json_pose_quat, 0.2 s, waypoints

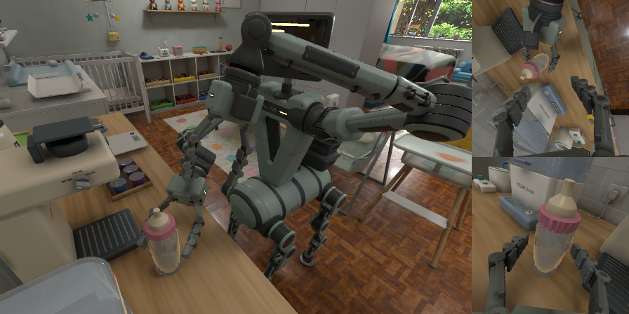R 670 253 61, 72 62 -31, 65 -76 0, 84. L 568 277 210, 42 5 -91, -88 25 -39, 80. Camera 736 575 461, -51 -68 -53, -80 60 1
{"right": {"position": [0.670, 0.253, 0.061], "rotation": [0.205, -0.758, -0.282, -0.552], "gripper": 0.084}, "left": {"position": [0.568, 0.277, 0.210], "rotation": [0.185, -0.601, 0.770, -0.111], "gripper": 0.080}}

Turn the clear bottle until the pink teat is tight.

{"right": {"position": [0.670, 0.253, 0.062], "gripper": 0.088}, "left": {"rotation": [0.185, -0.601, 0.770, -0.110]}}
